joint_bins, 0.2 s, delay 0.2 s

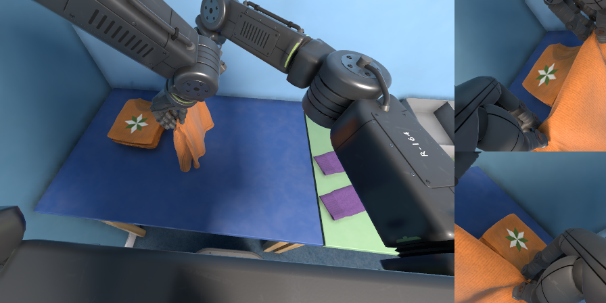R joints 89 -5 -82 47 109 -66 -43, 568 151 1027, 0 1 -100, 0 100 1, 0, tips 15 30 105, 18 44 106, 2 42 107, -10 36 101, -23 40 92. L joints 143 11 -143 122 104 -70 148, 432 154 1028, 0 0 -100, -40 -92 0, 0, tips 15 -31 105, 18 -44 106, 4 -42 106, -11 -38 102, -23 -40 92. Torso joints 723. Base. Head 4 57. Camera 124 6 1380, 54 4 -84, 8 -100 0

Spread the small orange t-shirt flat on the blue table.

128 118 129 113 128 127 123 0 128 128 128 128 128 128 128 128 128 128 128 128 128 128 128 128 135 125 131 122 127 128 0 128 128 128 128 128 128 128 128 128 128 128 128 128 128 128 125 128 128 128 128 128
